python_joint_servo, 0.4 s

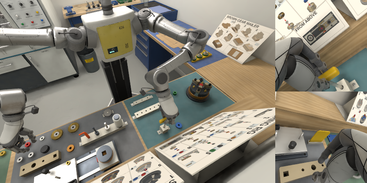R joints 54 112 -73 107 -112 49 -108, 474 -614 169, 0 1 -100, 71 -70 0, 10, tips 16 33 135, 17 71 136, 7 47 81, -11 43 71. L joints 79 36 -82 106 46 -81 89, 673 8 144, -2 7 -100, -100 4 2, 9, tips 16 -33 134, 26 -58 136, 7 -59 136, -11 -46 60. Torso joints 769. Camera 897 -240 732, -60 27 -75, 47 88 -6
right.servo_j([0.941, 1.960, -1.277, 1.861, -1.960, 0.853, -1.892])
right.gripper.move(0.010)
right.move_thumb(0.016, 0.033, 0.135)
right.move_index(0.017, 0.071, 0.136)
right.move_middle(0.007, 0.047, 0.081)
right.move_ring(-0.011, 0.043, 0.071)
left.servo_j([1.379, 0.623, -1.434, 1.846, 0.795, -1.413, 1.545])
left.gripper.move(0.009)
left.move_thumb(0.016, -0.033, 0.134)
left.move_index(0.026, -0.058, 0.136)
left.move_middle(0.007, -0.059, 0.136)
left.move_ring(-0.011, -0.046, 0.060)
torso.move(0.769)

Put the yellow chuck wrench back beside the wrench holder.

right.gripper.move(0.011)
right.move_index(0.017, 0.072, 0.136)
left.servo_j([1.350, 0.613, -1.446, 1.834, 0.763, -1.395, 1.553])
left.gripper.move(0.000)
left.move_thumb(0.025, -0.085, 0.104)
left.move_index(0.017, -0.025, 0.116)
left.move_middle(0.004, -0.035, 0.121)
